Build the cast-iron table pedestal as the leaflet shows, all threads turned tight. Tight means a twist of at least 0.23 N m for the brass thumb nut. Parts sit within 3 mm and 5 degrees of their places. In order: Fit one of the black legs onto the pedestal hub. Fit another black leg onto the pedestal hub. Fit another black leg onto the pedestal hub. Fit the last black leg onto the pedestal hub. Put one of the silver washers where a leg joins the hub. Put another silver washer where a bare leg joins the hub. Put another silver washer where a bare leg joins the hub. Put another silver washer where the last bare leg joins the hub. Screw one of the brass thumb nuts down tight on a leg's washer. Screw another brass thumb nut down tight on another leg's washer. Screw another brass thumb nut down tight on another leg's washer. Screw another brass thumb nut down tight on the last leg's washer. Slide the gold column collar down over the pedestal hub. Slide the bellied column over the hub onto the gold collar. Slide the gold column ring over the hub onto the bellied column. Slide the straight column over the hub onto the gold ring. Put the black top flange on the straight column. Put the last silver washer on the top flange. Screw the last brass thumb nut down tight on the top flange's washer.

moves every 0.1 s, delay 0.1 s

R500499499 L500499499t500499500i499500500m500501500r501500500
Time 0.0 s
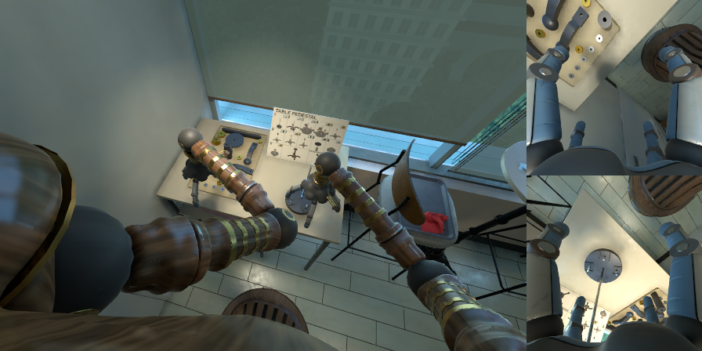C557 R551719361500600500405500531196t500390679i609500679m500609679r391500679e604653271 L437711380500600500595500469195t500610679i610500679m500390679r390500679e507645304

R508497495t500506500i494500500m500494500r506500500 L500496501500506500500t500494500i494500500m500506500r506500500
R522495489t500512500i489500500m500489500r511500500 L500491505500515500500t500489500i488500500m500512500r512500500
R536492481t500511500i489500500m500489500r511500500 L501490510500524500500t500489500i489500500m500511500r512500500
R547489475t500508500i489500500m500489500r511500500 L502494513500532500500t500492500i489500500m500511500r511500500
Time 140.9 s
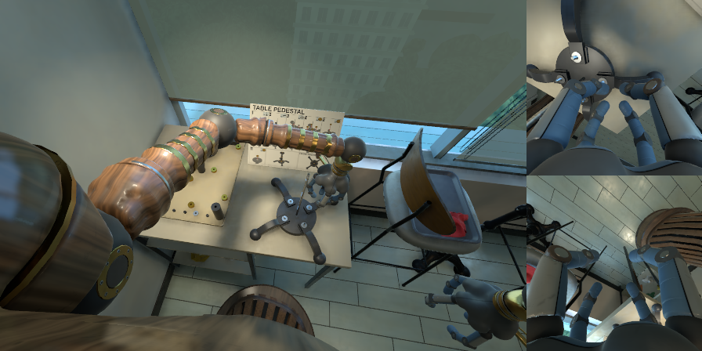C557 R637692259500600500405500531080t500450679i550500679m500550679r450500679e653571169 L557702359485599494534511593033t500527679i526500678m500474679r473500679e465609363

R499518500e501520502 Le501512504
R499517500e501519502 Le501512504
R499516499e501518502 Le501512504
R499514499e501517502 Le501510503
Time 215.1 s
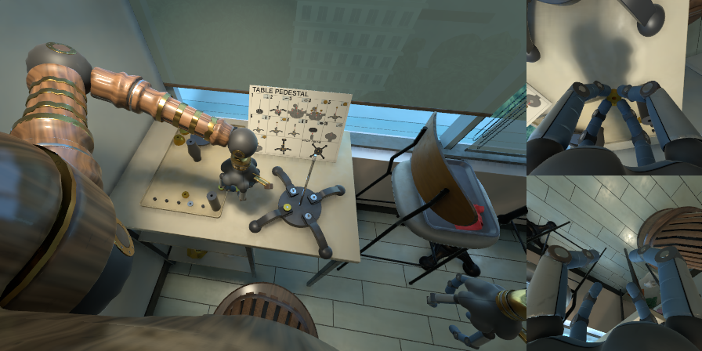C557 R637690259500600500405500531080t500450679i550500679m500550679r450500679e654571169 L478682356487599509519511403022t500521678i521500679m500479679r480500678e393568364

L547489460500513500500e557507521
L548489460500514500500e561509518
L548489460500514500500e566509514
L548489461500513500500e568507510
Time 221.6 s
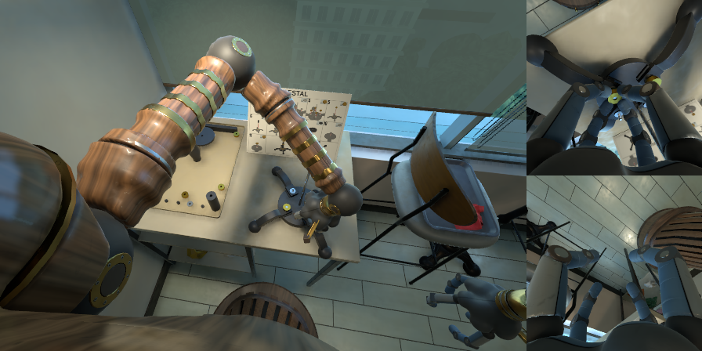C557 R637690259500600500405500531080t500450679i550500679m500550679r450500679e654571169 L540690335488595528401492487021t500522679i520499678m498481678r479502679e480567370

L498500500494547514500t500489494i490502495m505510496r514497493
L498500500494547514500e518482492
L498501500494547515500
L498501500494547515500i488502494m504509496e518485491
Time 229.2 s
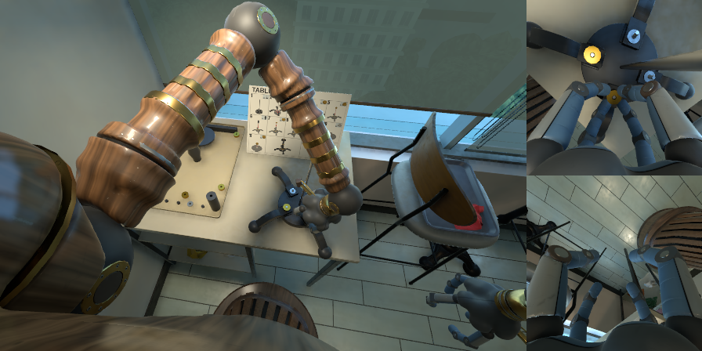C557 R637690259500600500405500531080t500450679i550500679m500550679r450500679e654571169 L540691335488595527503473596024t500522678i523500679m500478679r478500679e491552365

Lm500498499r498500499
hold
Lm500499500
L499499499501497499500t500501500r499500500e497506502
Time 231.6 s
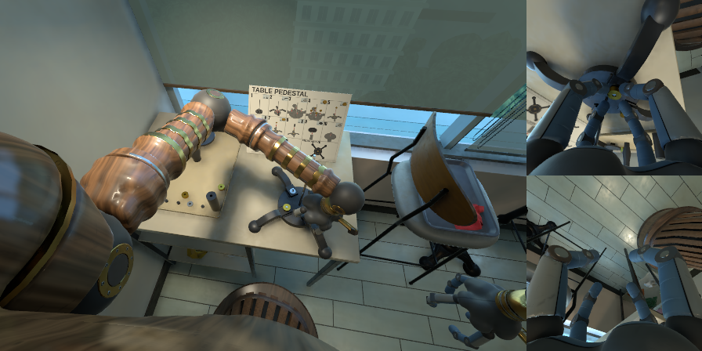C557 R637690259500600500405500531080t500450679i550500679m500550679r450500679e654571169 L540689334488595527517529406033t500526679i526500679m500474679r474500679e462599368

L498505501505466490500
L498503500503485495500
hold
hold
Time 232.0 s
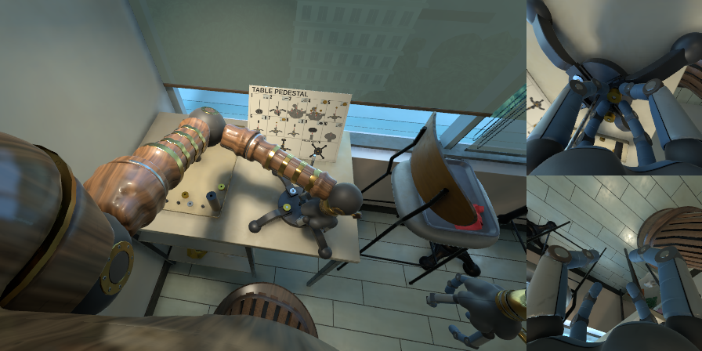C557 R637690259500600500405500531080t500450679i550500679m500550679r450500679e654571169 L540690335488595527556529422033t500526679i526500679m500474679r474500679e457610364

Lt500499500i499500500r501500500
L499500500t500494500i494500500m500504500r505500500
L499502500500503502500e505495502
L498502500498520506500t500497500i494500500m500505501r505500500e510483506
L498500500495538511500t500500499i499500499m500505500r501500500
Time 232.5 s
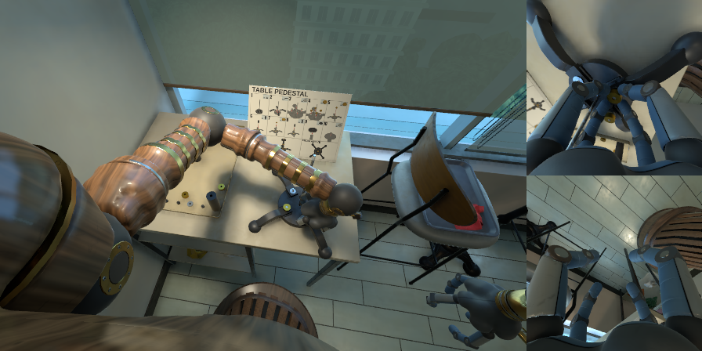C557 R637690259500600500405500531080t500450679i550500679m500550679r450500679e654571169 L540691335487595527553530421027t500523680i523500680m500476679r477500679e458609365

L498500500494546513500t500496498i495500497m500503498r504500498e515468510
L498501500493547514500t500491496i490500495m500507495r510500495
L498500500493547514500t500488495i486500493m500511493r515499492e517467507
L498500500494547514500m500512494
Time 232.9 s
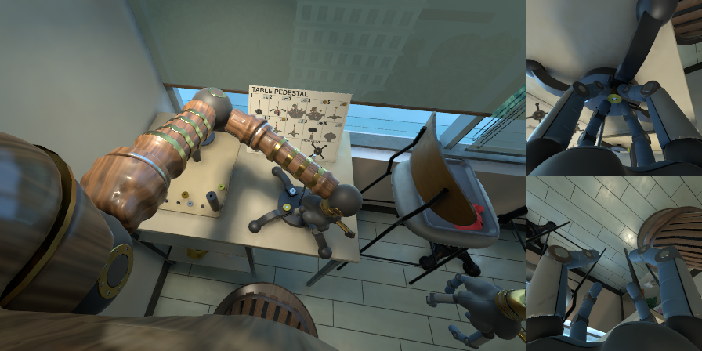C557 R637690259500600500405500531080t500450679i550500679m500550679r450500679e654571169 L540691335488595528490527404025t500522679i521500679m500478679r478500679e464596369

L498499500494547514500i487501494r515500492e517470504
L498499500493547514500
L498500500493546514500e517472501
L498500501494546514500
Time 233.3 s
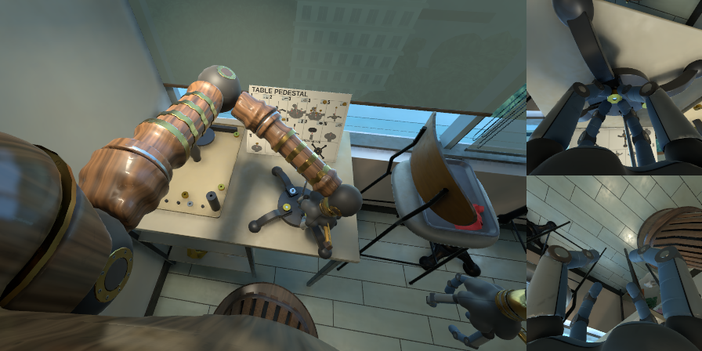C557 R637690259500600500405500531080t500450679i550500679m500550679r450500679e654571169 L540691335488595528425510434023t500521679i520500678m499479678r478501679e470583371

L498500501494547514500e519474498
L498500501494547515500
L498500501494547515500t500489494i488501495m502509496r515498492e517477497
L498500501494547514500
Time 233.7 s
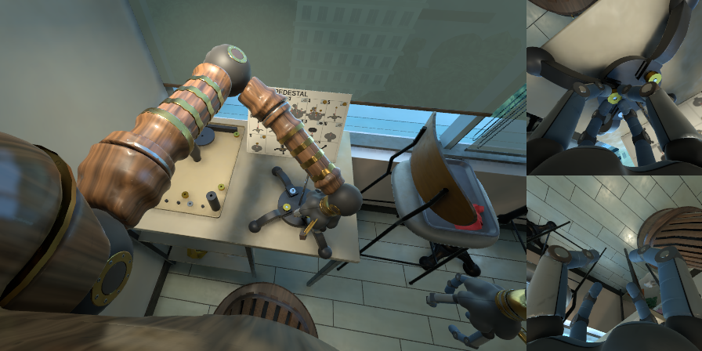C557 R637690259500600500405500531080t500450679i550500679m500550679r450500679e654571169 L540691335488595527401488499022t500521680i520500678m499480677r478501679e477572371

L498500501494547514500e517478495
L498501500494547514500i486502493m500508497r513499493
L498501500494547514500e518480493
L498501500494547514500
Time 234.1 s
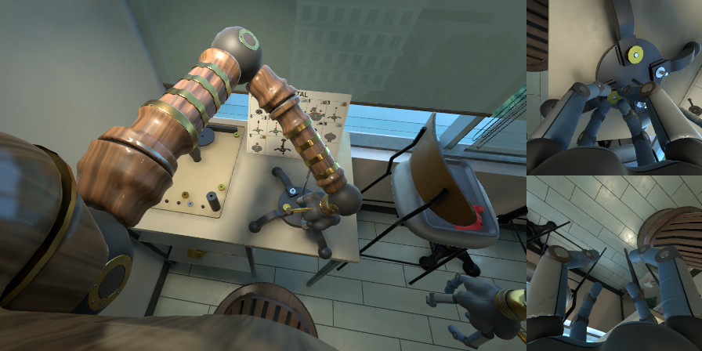C557 R637691259500600500405500531080t500450679i550500679m500550679r450500679e654571169 L540691335488595527429472565020t500520679i521500680m501480677r480500678e483563369

L498502500494547514500i485501491m498508497
L497502500495544513500e516486492
L497502500497527509500
L498502501499509504500
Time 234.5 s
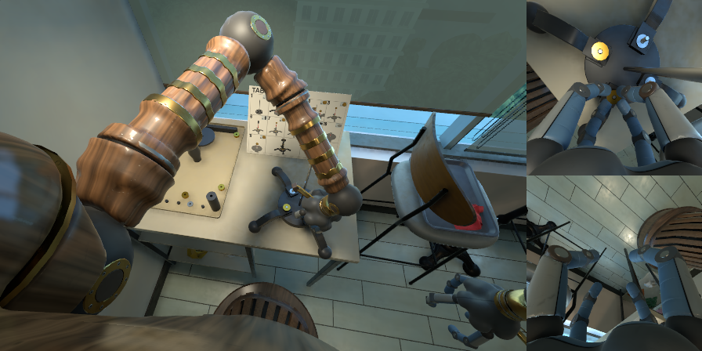C557 R637691260500600500405500531080t500450679i550500679m500550679r450500679e654571169 L540691335488595528493471596020t500519678i521500679m501480677r480501678e489554366

hold
L498502501500500500500
Lt500495498i489501495m500507497r509500496
L498503500t500499500i496500499m500503499r503500499
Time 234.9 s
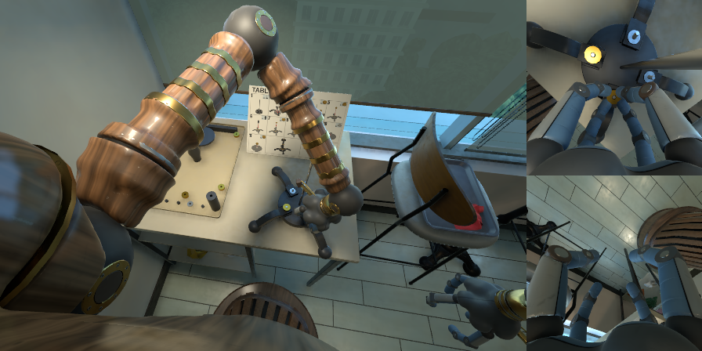C557 R637690260500600500405500531080t500450679i550500679m500550679r450500679e654571169 L540690335487595528502472596017t500517677i521500679m501479677r480500678e490553366

Lt500503501i501500500m500499500r499500500
Lt500504501i501500500
Lt500504501i502500500m500498500r499500500
Lt500505501i503500500m500498500r498500500
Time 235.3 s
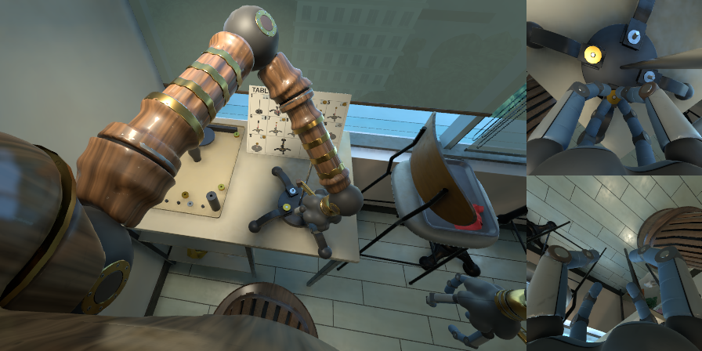C557 R637690260500600500405500531080t500450679i550500679m500550679r450500679e654571169 L540691335487595528502472596019t500517677i522500679m501478678r478501678e491553366

L498502500t500506502i503500500m500497500r497500500
Lt500507502r497500499
Lt500504501i501500500m500498500r499500500
Lt500501500r501500500
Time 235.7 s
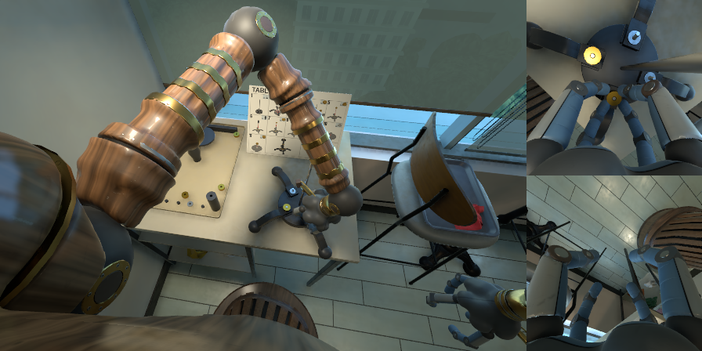C557 R637690259500600500405500531080t500450679i550500679m500550679r450500679e654571169 L540691335487595528502472596028t500523678i525500679m501475678r476501678e491554366

L499498499500497499500i501500499r500500501e496506502
L499495498502481494500t500501501m500501501e482519509
L499492497505464489500i501500500m499500501r498499501e479524510
L499493498506456487500e485520507
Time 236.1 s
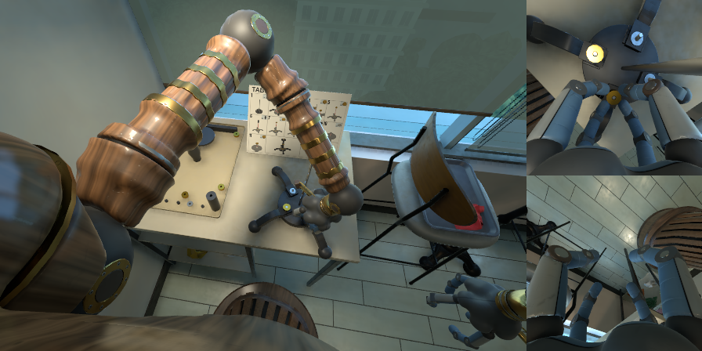C557 R636690259500600500405500531080t500450679i550500679m500550679r450500679e653571169 L540690335487595527489471595031t500525678i526500679m501474678r475501678e487557368

L499497499506454487500e487519505
L499500499506454487500
L499500499507454487500
L499500500507453486500e487522503
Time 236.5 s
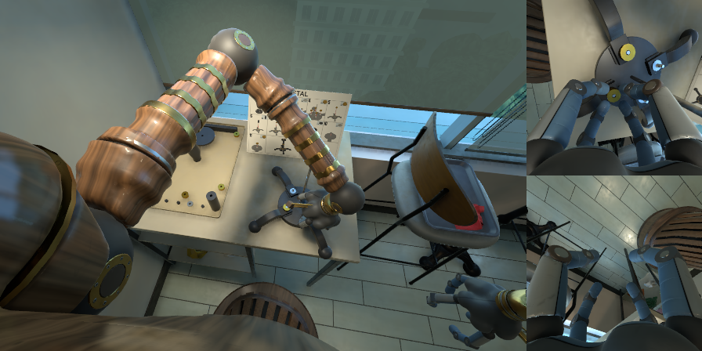C557 R637690259500600500405500531080t500450679i550500679m500550679r450500679e654571169 L540688334487595527427472562032t500526679i526500679m500474679r474500679e480566370

L499500500507453486500t500501500
L499500499506454486500e489524500
L499500499506454486500
L499499500507454486500e487526499
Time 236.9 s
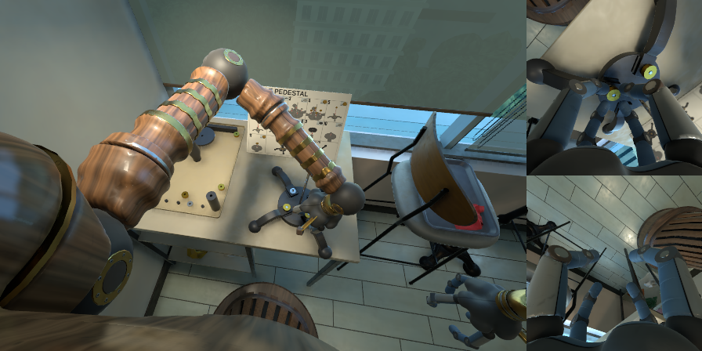C557 R637690259500600500405500531080t500450679i550500679m500550679r450500679e654571169 L540689334487595527401488495032t500526679i526500679m500474679r474500679e474576371

L498500499507454487500
L499500499506457487500e489525497
L499500499505460488500e493516498
L498499500506459488500e494513498
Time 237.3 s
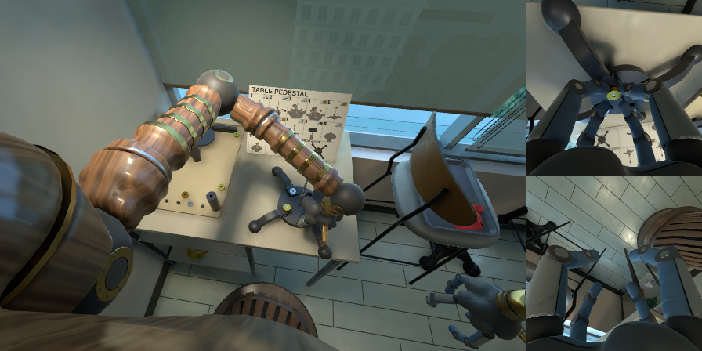C557 R637690259500600500405500531080t500450679i550500679m500550679r450500679e654571169 L540689334487595527427510432032t500527679i526500679m500474679r474500679e467588371

L499499499506456487500
L499500499506455487500e488529493
L498500500506454487500
L498502500507454486500e489533489
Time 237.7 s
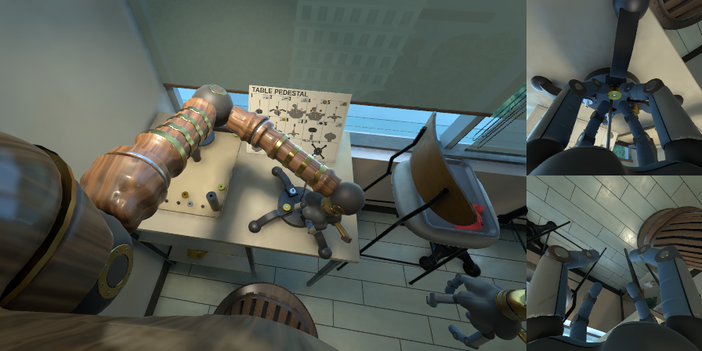C557 R637690259500600500405500531080t500450679i550500679m500550679r450500679e654571169 L540689335487595527487525404032t500527679i526500679m500474679r474500679e463598369

L498506500507454486500
L498505501505464490500e491527489
L498502500503483495500
hold
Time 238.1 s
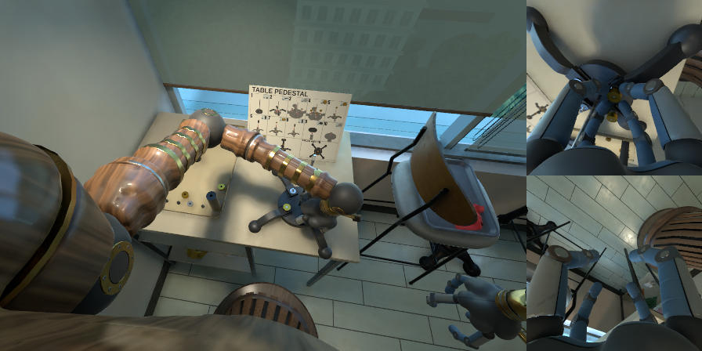C557 R637690259500600500405500531080t500450679i550500679m500550679r450500679e654571169 L540690335487595527552529420032t500527679i526500679m500474679r474500679e457612364

L499500499
hold
L498500499t500494500i495500500m500504500r505500500
L498501499
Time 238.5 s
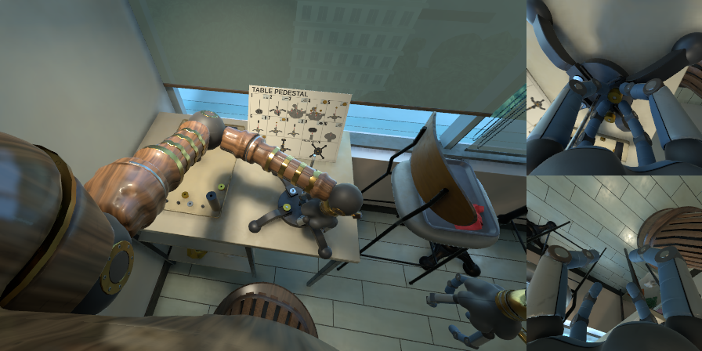C557 R637690259500600500405500531080t500450679i550500679m500550679r450500679e654571169 L540691335488595528555530422032t500526679i526500679m500474679r474500679e457612364

L499502499499511503500t500497500i494500500m500505500r506500500
L499501499496530509500t500501499i499500499m500505500r501500499e512478509
L498501500494542513500t500496498i496500498m501503498r505500498
L499501500494546514500t500492497i491501495m501508495r509500495e516467511
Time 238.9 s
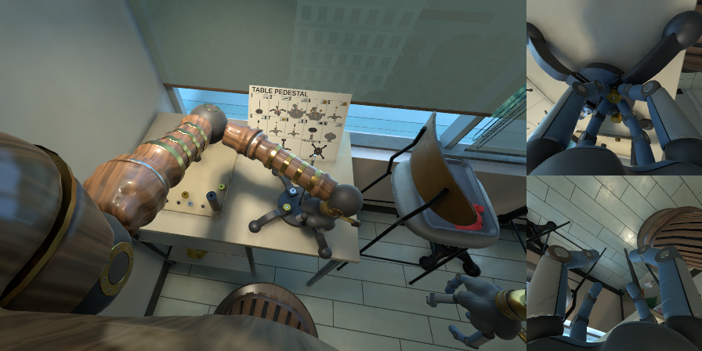C557 R637690259500600500405500531080t500450679i550500679m500550679r450500679e654571169 L540691335487595528527530409026t500524679i523500679m499478680r477500680e459608365

L499500499493547514500t500488495i486501493m501512493r514500492e517465510
L498500499493547514500m501513493r515500492
L498500500493547514500e515469506
L498500500493546514500
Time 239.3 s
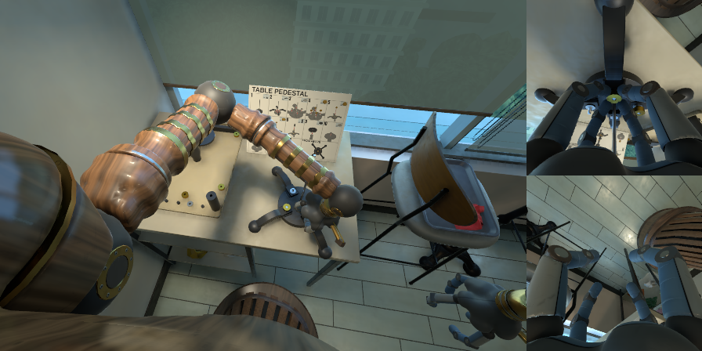C557 R637690259500600500405500531080t500450679i550500679m500550679r450500679e654571169 L540691335487595528455520413023t500522679i521500678m499479678r478500679e465594370

L498500500493546514500i489501495e516471503
L498500499493546514500
L498500500494546514500e517474500
L498501500494547514500m502511495r514499493
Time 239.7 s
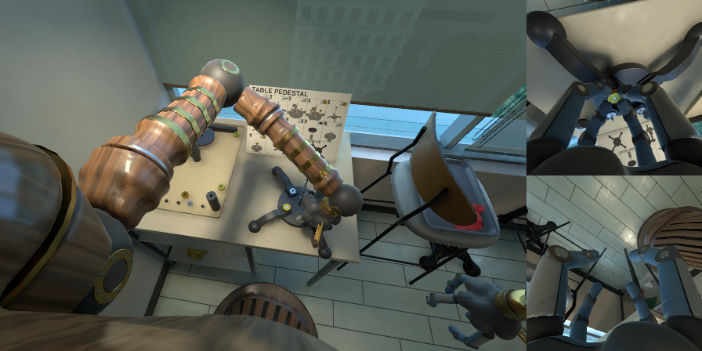C557 R637690259500600500405500531080t500450679i550500679m500550679r450500679e654571169 L540691335488595528407498464022t500521679i521501678m499480677r479500679e472581371

L498501500493547514500e517474498
L498500500493546514500i489499495m501509496
L498501500494546514500
L498501500494546514500e519480494
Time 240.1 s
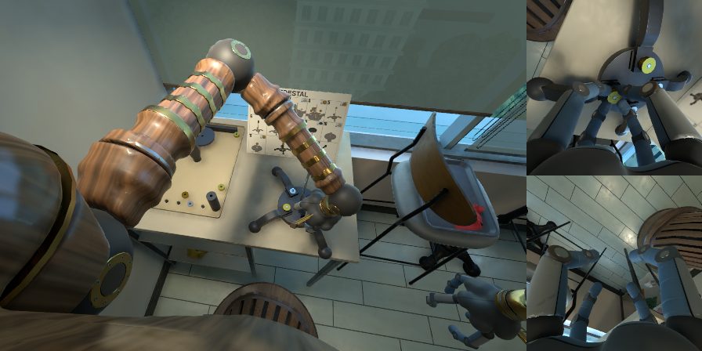C557 R637690259500600500405500531080t500450679i550500679m500550679r450500679e654571169 L540691335488595528409479535021t500521679i521501678m500480676r480500678e478570371

L498501500494547514500
L497502500494547515500t500490495i487500493m500508497r513498493e518482493
L497502500494546515500
L497502500493546514500e515484493
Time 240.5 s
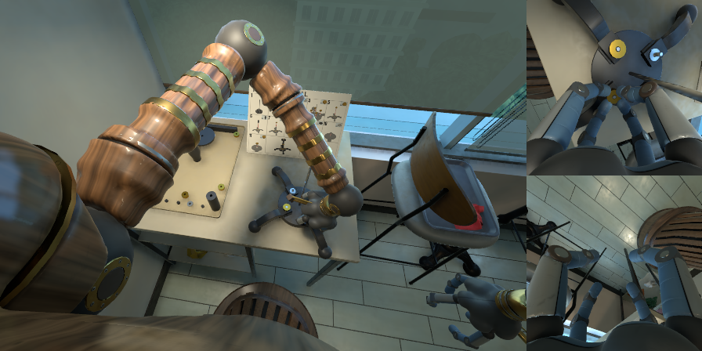C557 R637690260500600500405500531080t500450679i550500679m500550679r450500679e654571169 L540691335488595528460469586017t500517677i522499679m500480676r480501678e485560368

L497503500495536511500t500496498m500510496r512499494
L497503500498517505500
L497503501
hold
